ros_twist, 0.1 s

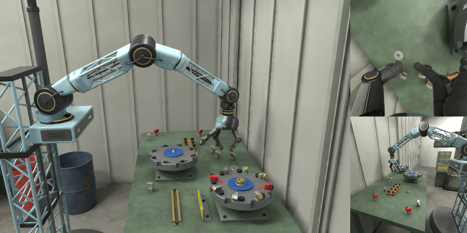R 896 15 976, -2 0 -100, -92 39 2, 29, tips 0 -28 176, 30 124 157, 0 24 178, -30 125 157. Base. Camera 631 -1371 1595, 0 95 -31, 100 -1 -3

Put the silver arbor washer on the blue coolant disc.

twist: {linear: {x: 0.118, y: 0.010, z: -0.133}, angular: {x: -0.04, y: 0.01, z: 0.04}}
gripper: {position: 0.028}
thumb: {thumb_x: 0.000, thumb_y: 0.000, thumb_z: 0.000}
index: {index_x: 0.000, index_y: 0.000, index_z: 0.000}
middle: {middle_x: 0.000, middle_y: 0.000, middle_z: 0.000}
ring: {ring_x: 0.000, ring_y: 0.000, ring_z: 0.000}
cmd_vel: {linear: {x: 0.000, y: 0.000}, angular: {z: 0.00}}
